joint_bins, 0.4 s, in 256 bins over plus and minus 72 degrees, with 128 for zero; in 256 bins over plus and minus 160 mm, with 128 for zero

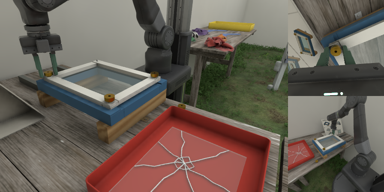R joints 5 41 73 0 66 106, 610 -109 118, 1 0 -100, -93 36 -1, 34. Torso joints 413. Base. Camera 904 496 336, -73 -51 -46, -58 82 1

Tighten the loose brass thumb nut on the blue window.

128 128 128 128 128 38 78 128 128 128 128
